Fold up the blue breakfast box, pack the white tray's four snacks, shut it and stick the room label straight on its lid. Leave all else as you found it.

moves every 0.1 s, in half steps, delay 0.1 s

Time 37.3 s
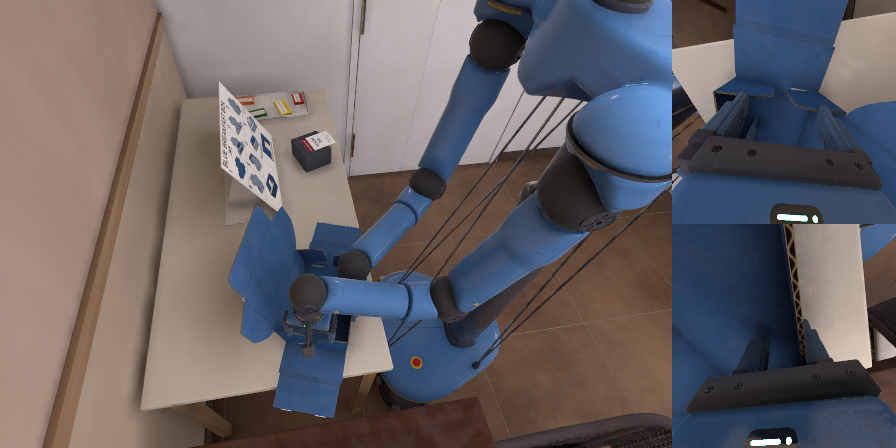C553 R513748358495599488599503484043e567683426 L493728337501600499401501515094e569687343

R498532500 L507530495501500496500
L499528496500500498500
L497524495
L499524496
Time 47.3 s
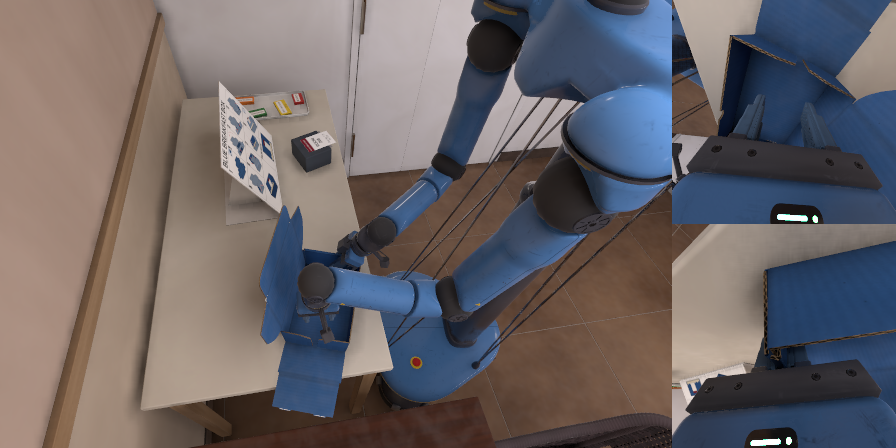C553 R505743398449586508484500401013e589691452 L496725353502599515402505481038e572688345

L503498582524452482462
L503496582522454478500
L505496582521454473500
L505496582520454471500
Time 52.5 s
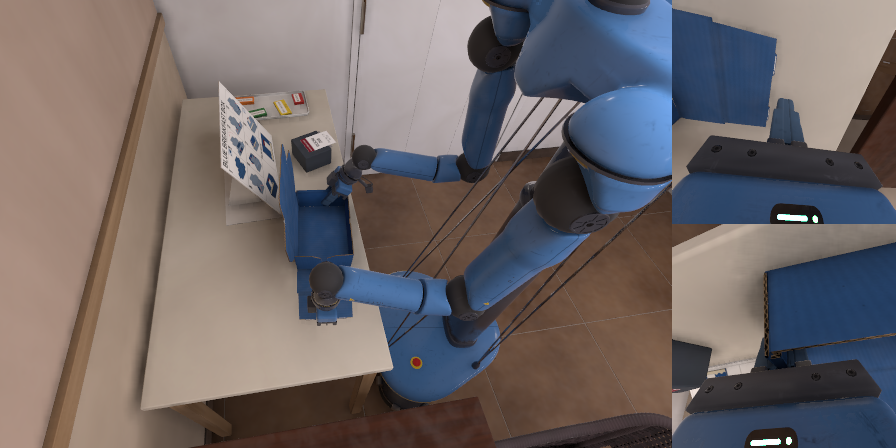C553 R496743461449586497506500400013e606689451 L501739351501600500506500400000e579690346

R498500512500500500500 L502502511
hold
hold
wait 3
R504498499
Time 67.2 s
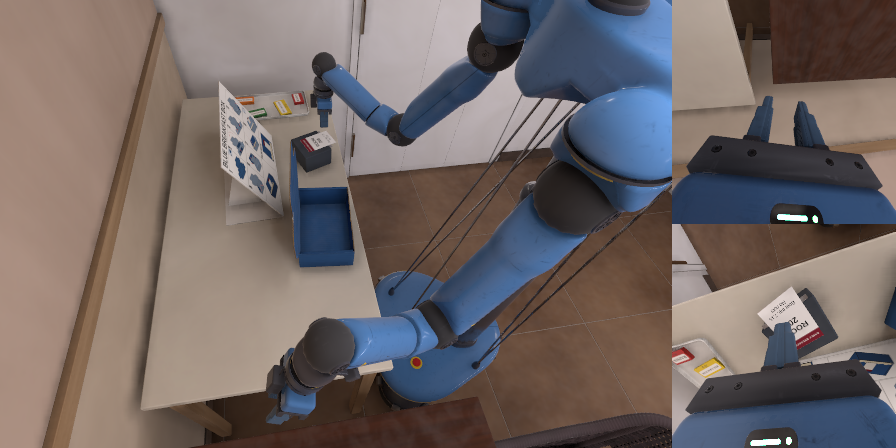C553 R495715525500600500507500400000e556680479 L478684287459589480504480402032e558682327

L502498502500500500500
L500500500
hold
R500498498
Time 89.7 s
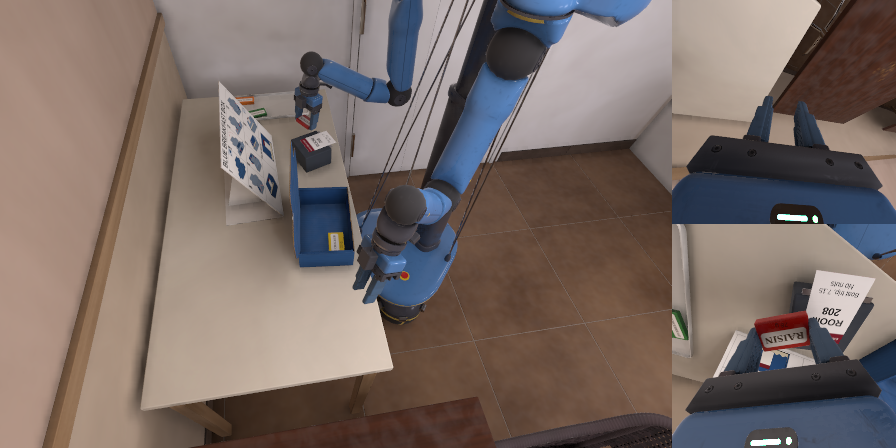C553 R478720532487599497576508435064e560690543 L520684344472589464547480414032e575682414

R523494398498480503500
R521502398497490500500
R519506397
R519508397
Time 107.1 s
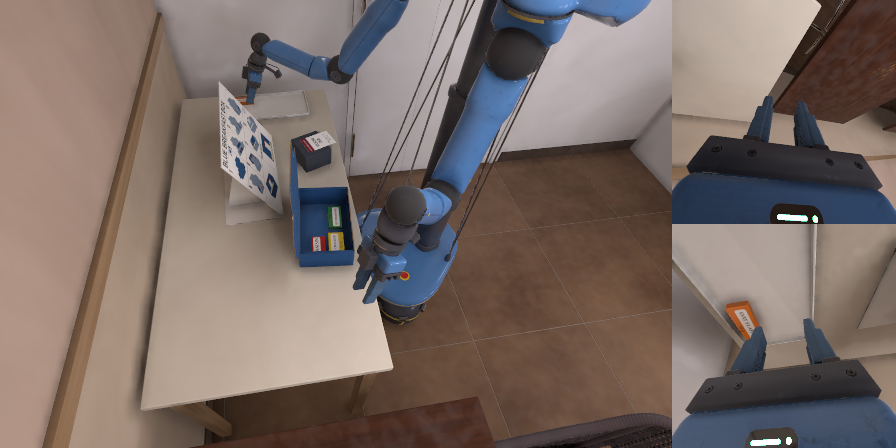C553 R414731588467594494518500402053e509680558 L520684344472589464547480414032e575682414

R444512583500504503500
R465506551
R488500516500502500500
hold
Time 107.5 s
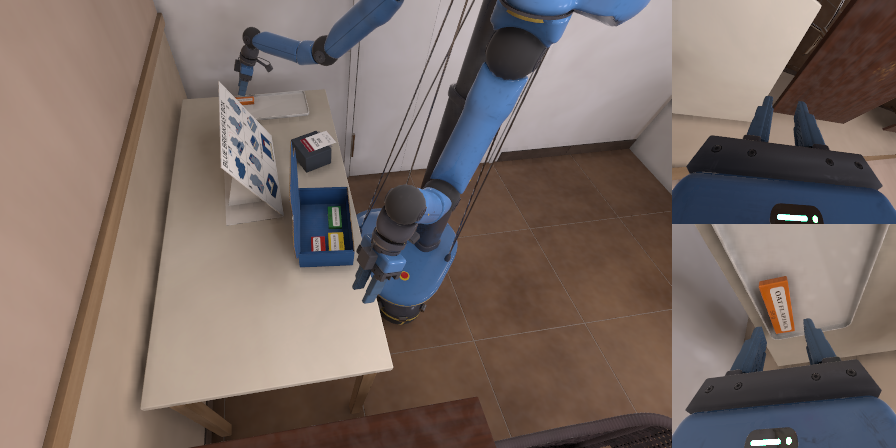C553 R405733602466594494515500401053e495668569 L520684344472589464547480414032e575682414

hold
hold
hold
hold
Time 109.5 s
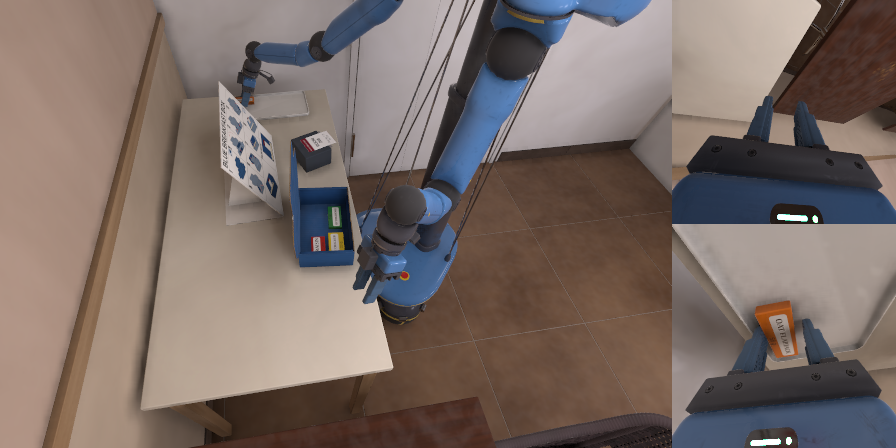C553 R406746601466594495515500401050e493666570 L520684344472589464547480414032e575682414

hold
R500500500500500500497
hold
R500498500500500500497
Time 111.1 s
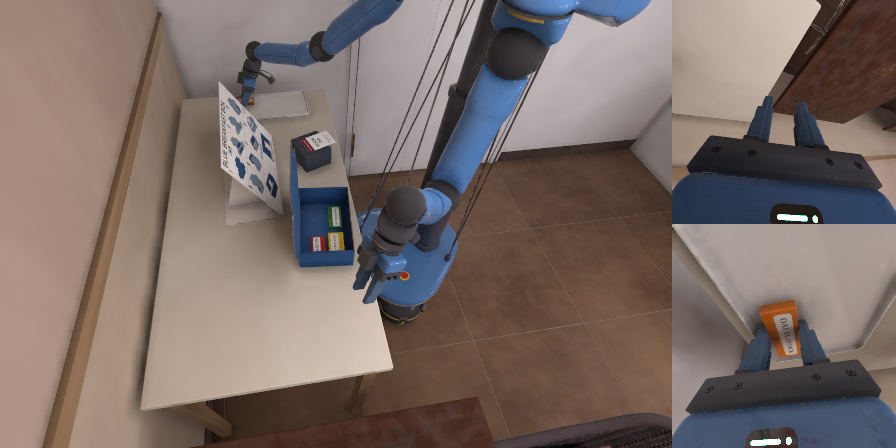C553 R406746602466594495515500401040e493666570 L520684344472589464547480414032e575682414

R519424481502488501500
R544430458502470501500
R568458436502454501500
R577474423502450501500
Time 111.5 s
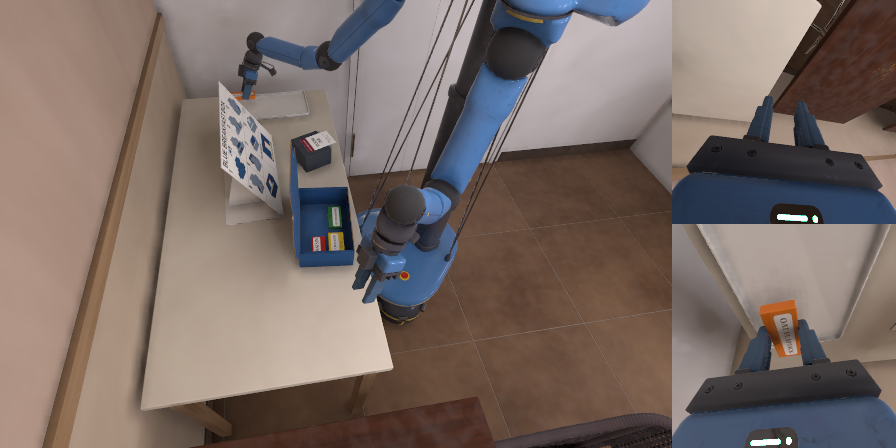C553 R411735597467594492526501403040e501673565 L520684344472589464547480414032e575682414

R578478421502450501500
R578480421502452501500
R577482420502456501500
R576482417502458501500
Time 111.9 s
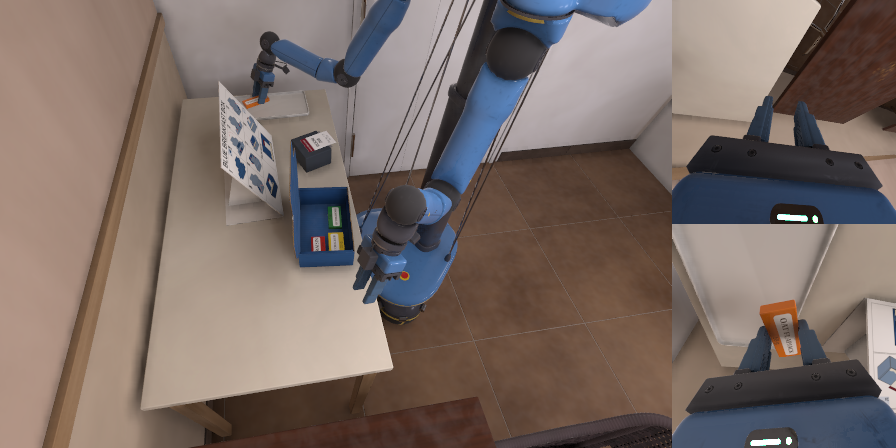C553 R428730580470594482559503419040e517683556 L520684344472589464547480414032e575682414

R576480417502460501500
R576482417502464501500
R573482415500466500500
R570484415500468500500
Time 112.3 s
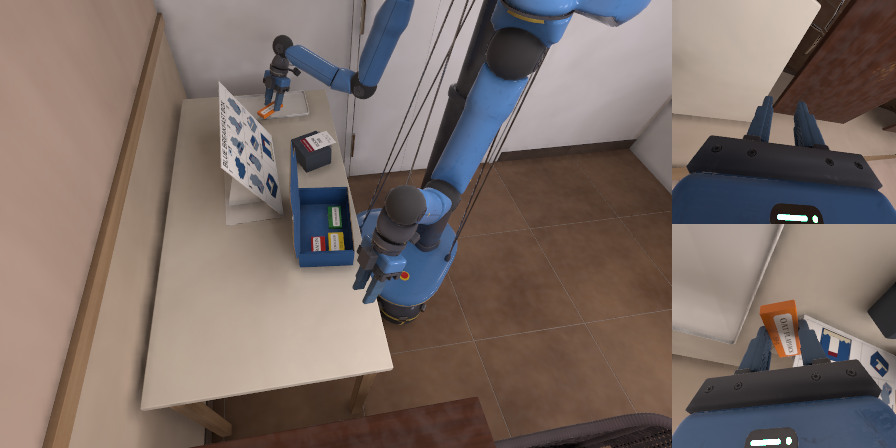C553 R446726560476594476581505442040e534689546 L520684344472589464547480414032e575682414

R569484414499470502500
R568484411499474502500
R565486412500476500500
R562486409500476500500
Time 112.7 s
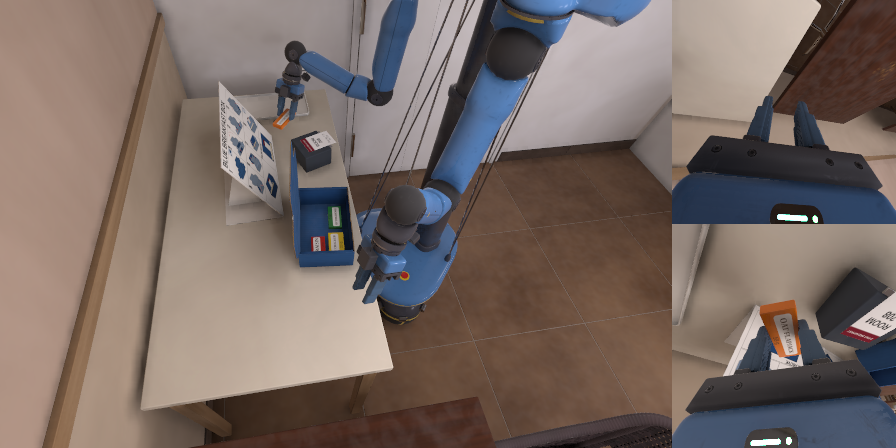C553 R459723544480594472591506458040e545691542 L520684344472589464547480414032e575682414

R561488408499476502500
R557490406499478502500
R554490403499482502500
R551490401497484500500
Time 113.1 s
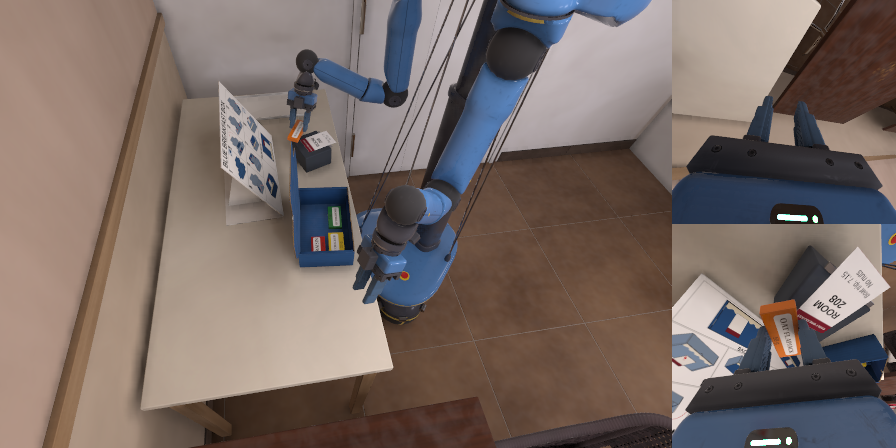C553 R473720524485594470596507474040e557690541 L520684344472589464547480414032e575682414

R547492400497486500500
R542494399500486500500
R537496396500486500500
R531498394497488500500
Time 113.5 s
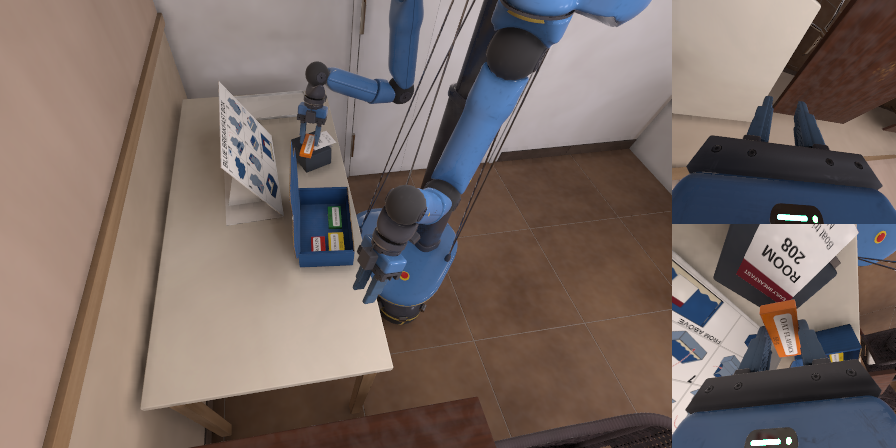C553 R483719502488594468599508485040e561690546 L520684344472589464547480414032e575682414

R528498391497490500500
R524500391497490500500
R519502390497488500500
R512504390498488499500
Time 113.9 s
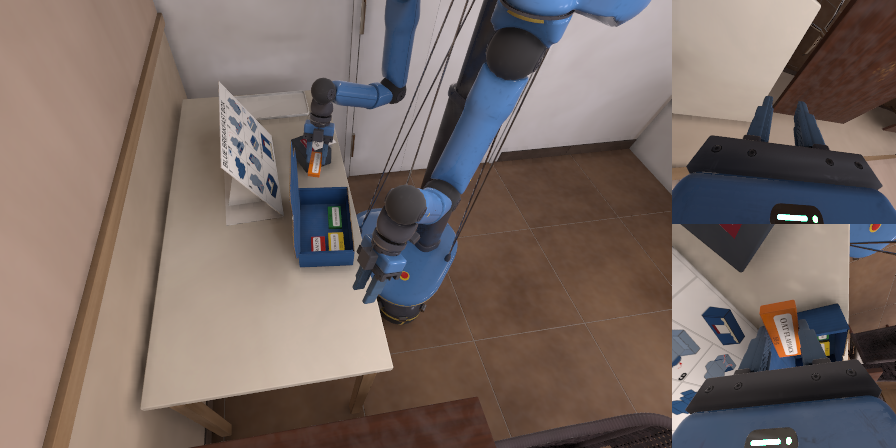C553 R489719479490594467599508493040e554690545 L520684344472589464547480414032e575682414

R505506389500488500500
R501508388499488502500
R499514394497488500500
R496546425497492500500
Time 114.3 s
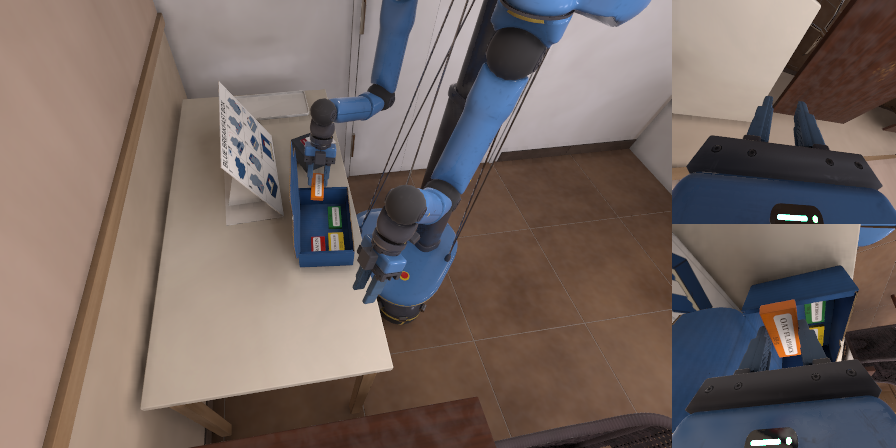C553 R491720455492594467600509502040e543690534 L520684344472589464547480414032e575682414

R497580460497496500500
R499598484500498500500
R501600496
R500572500
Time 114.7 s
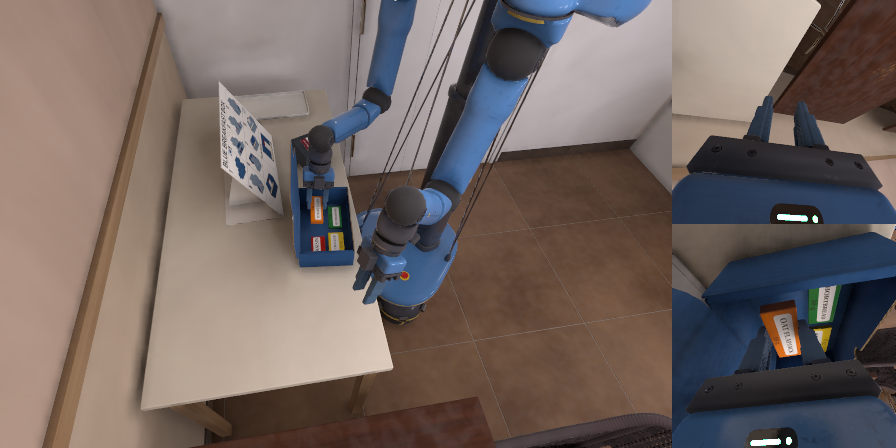C553 R491736444494594466599509506040e540689529 L520684344472589464547480414032e575682414

R500540500497500500509
R500516500
R500504500500500500500
R500502500
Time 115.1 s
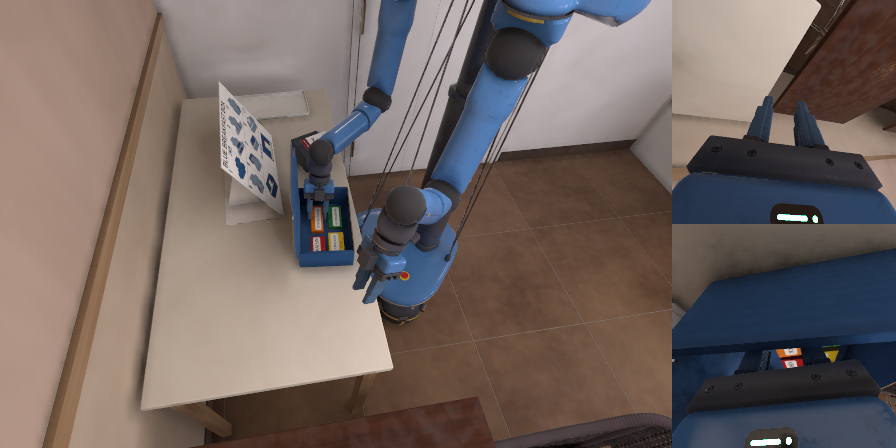C553 R491746444494594465599509506040e540690530 L520684344472589464547480414032e575682414

hold
hold
R500462500
R500426500
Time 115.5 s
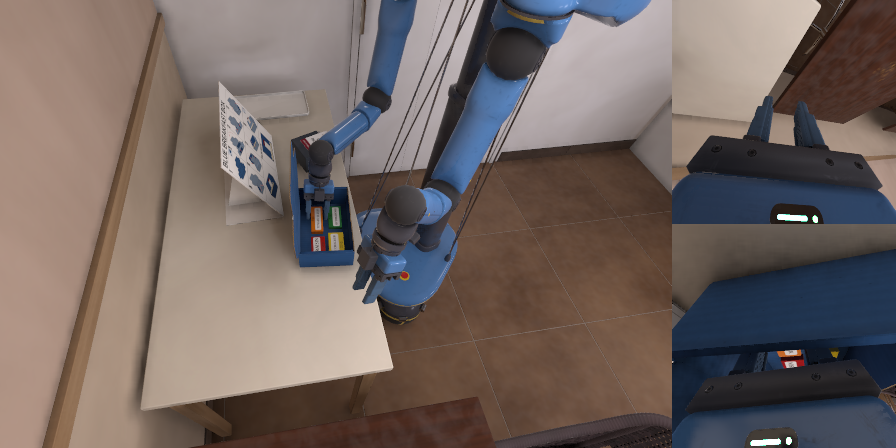C553 R491746444494594466599508507049e540689529 L520684344472589464547480414032e575682414

R500414500
R503416502
R520428510
R539444519
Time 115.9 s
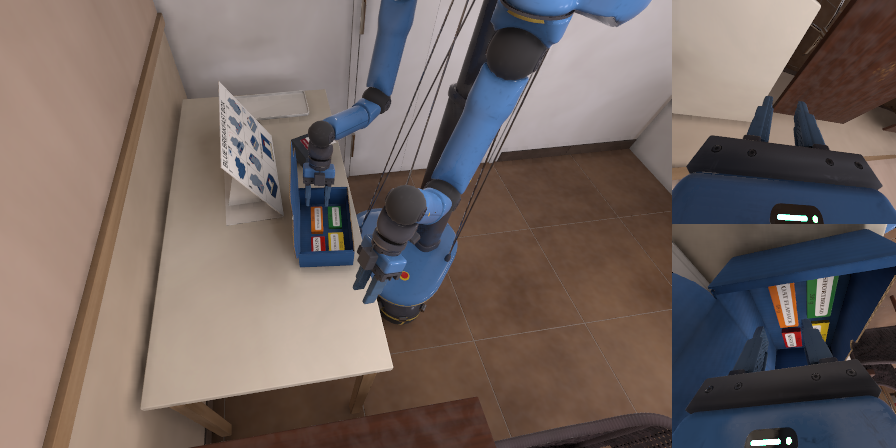C553 R491727445494594465599509507049e540689529 L520684344472589464547480414032e575682414

R557470530
R567490534
R544500525
R514500508
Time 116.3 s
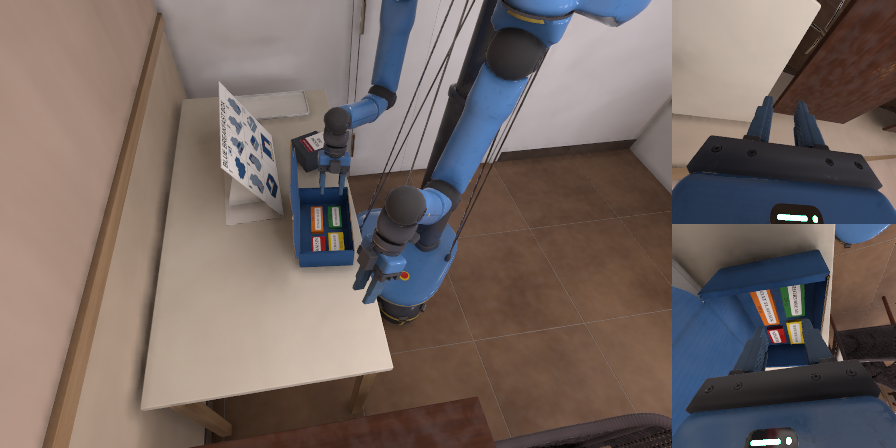C553 R503721451494594466599509507049e545690536 L520684344472589464547480414032e575682414

hold
hold
hold
hold
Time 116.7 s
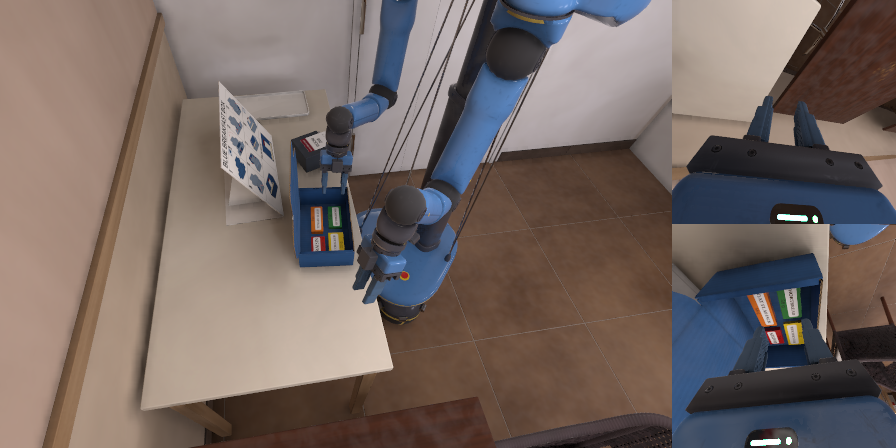C553 R504722451494594466599509507049e546690537 L520684344472589464547480414032e575682414

R502488501e500490500 L502488501e500490500
R502472501e500474500 L502472501e500474500
R500458500e500462500 L500458500e498460499
R500452500e498458499 L500452500e497456498
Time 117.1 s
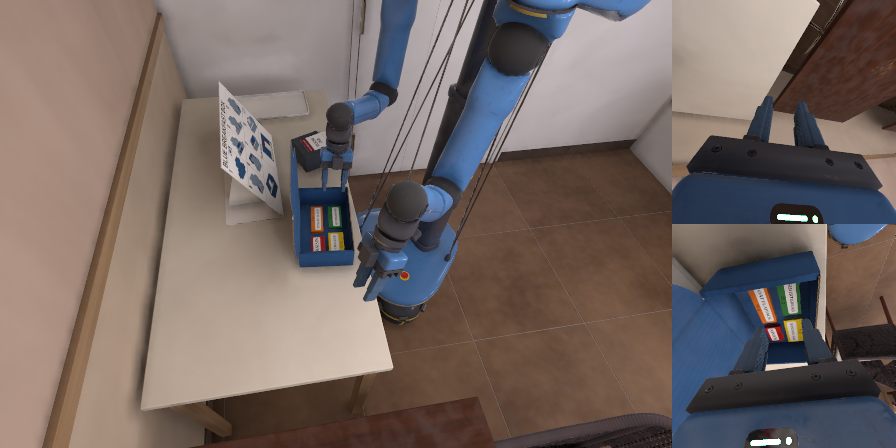C553 R504717451494594466599509507049e546688537 L520680344472589464547480414032e575679414

R500450500e498458499 L500450500e498456496
R500458500e500460500 L500456500e500458500
R500470500e502460504 L500470500e504462505
Re502474504 L502488501e505478506
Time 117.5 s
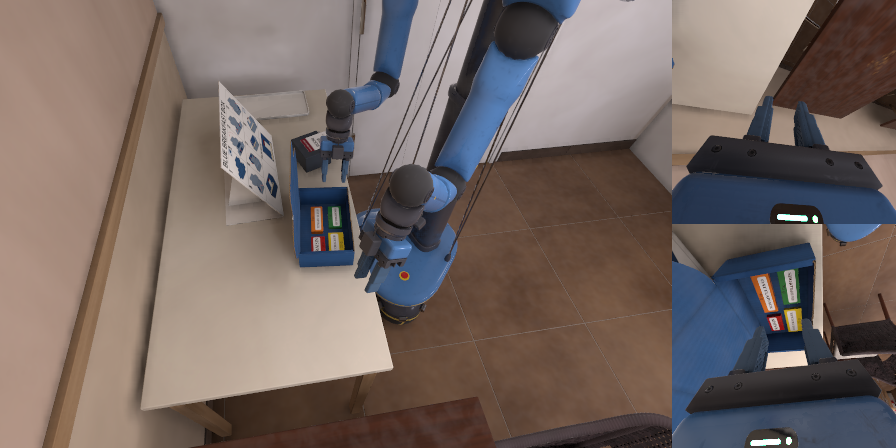C553 R504707451494594466599509507049e546679536 L520669344472589464547480414032e574669414

R500498500
L500500500
hold
hold
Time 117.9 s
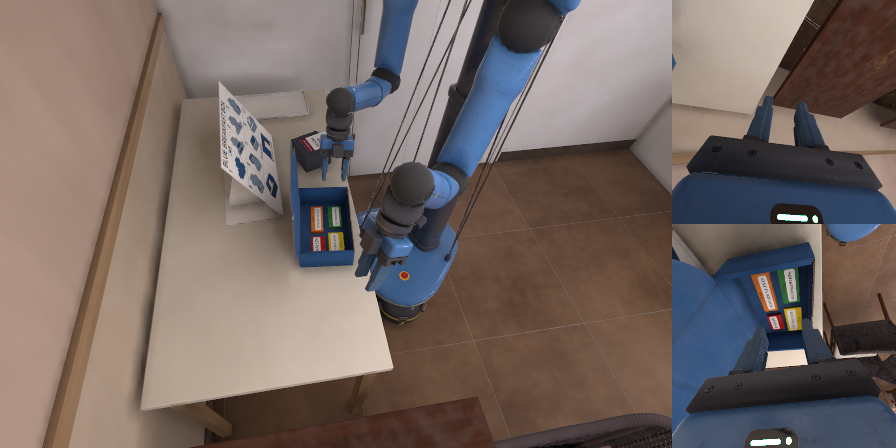C553 R504707451494594466599509507049e546675537 L521669344472589464547480414032e575667415

hold
B499503497
B497509491
B495515484
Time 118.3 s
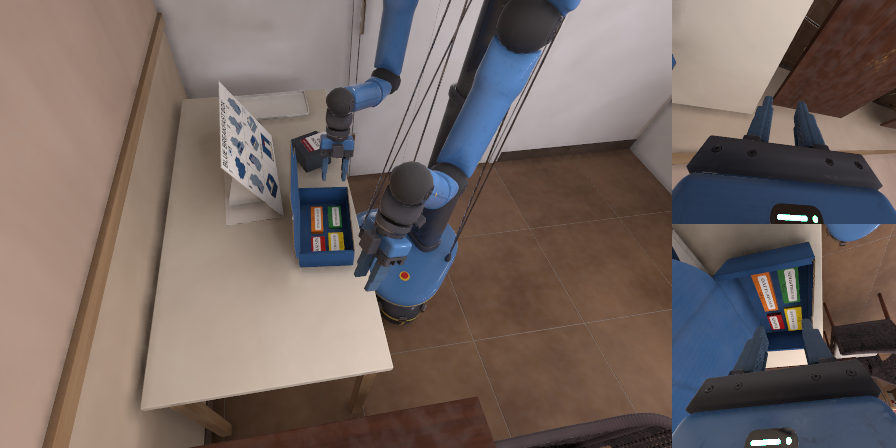C553 R504707451494594466599509506049e546675537 L520669344472589464546479414032e575667414

B494521479
B492527474
B491533468
B490537463
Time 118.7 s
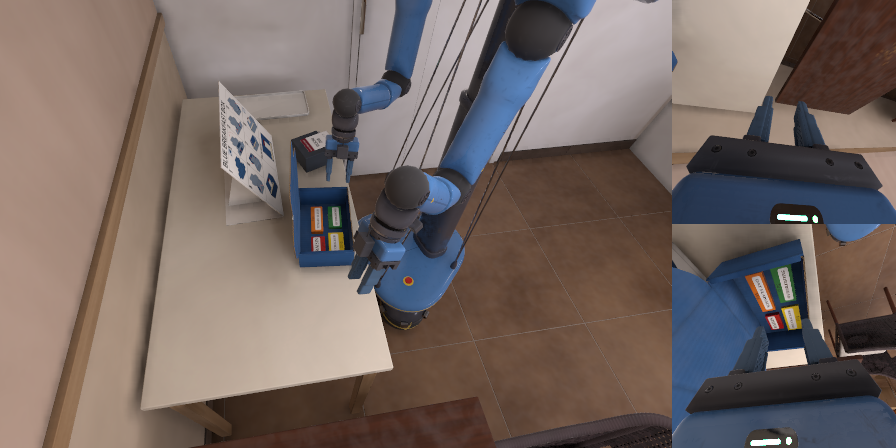C553 R509707449491594466600509497049e559675531 L515669341469589466538479410032e576667406

B489540460
B488543457
B488545454
B488547452
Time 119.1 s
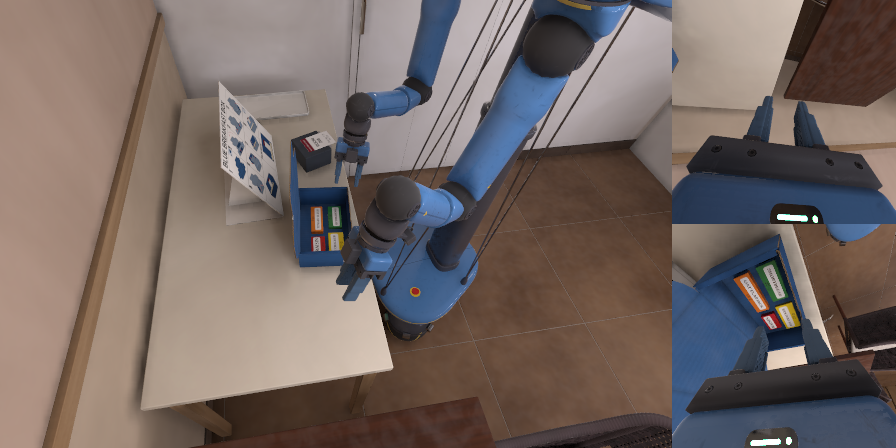C553 R514707447487594467599509486049e571675523 L509669338465589470528480406032e576667398

B487548452
B487547452
B488546454
B488544456
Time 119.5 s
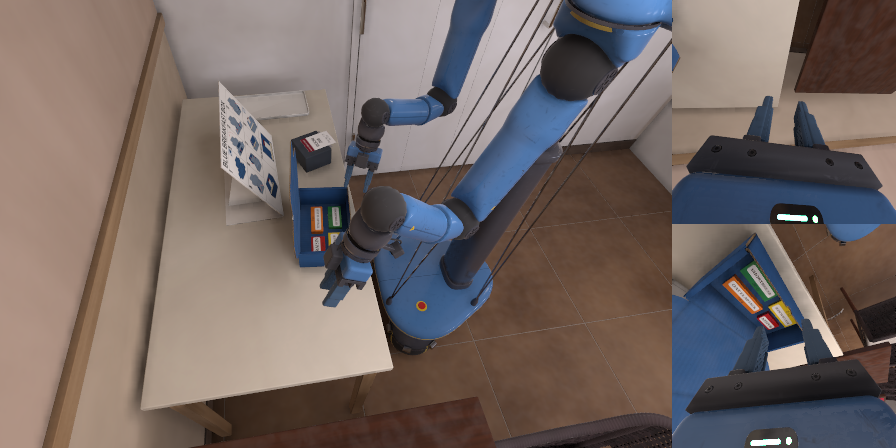C553 R521706442482594470596509472049e589675510 L500669335461589476514480403032e575667385

B488542458
B489538461
B491534465
B492529470
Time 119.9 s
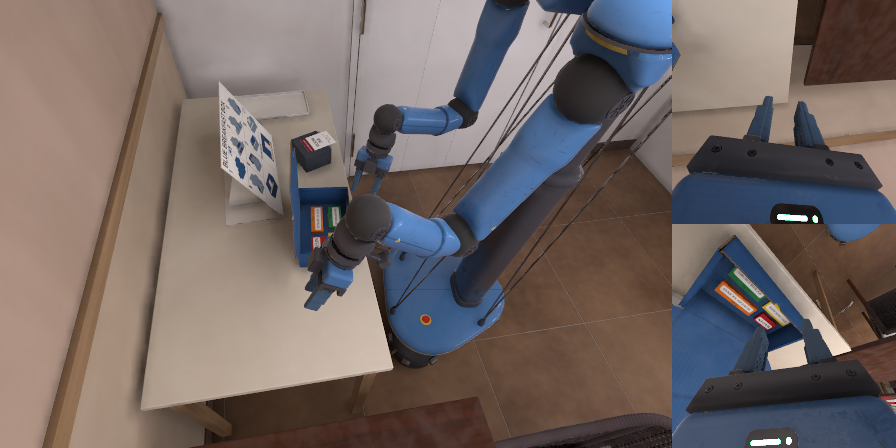C553 R527706437479594472591509460049e602675495 L492669334459589481502480402032e573667373

B493524476
B494518482
B496512487
B498506493
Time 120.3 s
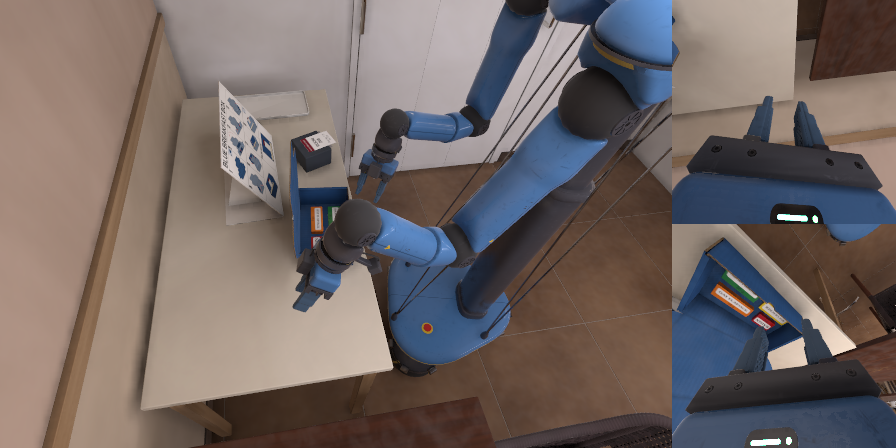C553 R529707434477594474588509454049e610675486 L487669334457589484495480402032e571667367

hold
hold
hold
hold
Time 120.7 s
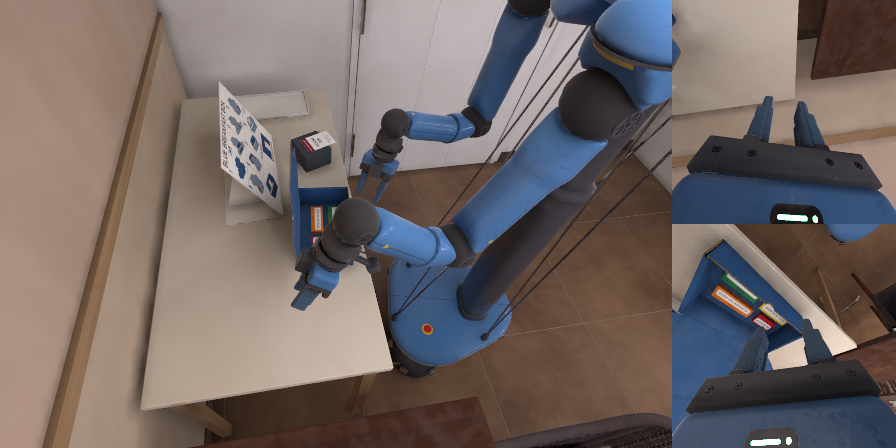C553 R529707435477594474588509453049e611675485 L487669335457589484494480402032e570667366

hold
R496498504500498500487 L500502502504498498497
R474494528494492500500 L498508524519484493500
R449492556486484499500 L494514548535470489500
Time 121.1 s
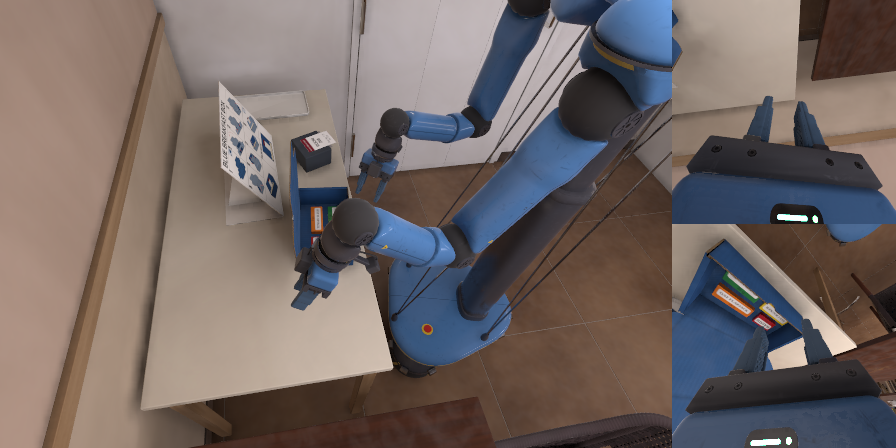C553 R528706435477594473589508455049e610675485 L487669335459590486496483402032e570667366

R436490569484482499500 L489516557543466491500
R434488571484482501500 L487516557547466496500
R436488569484480501500 L490516553548466496500
R438488567484480501500 L492512548549466492500
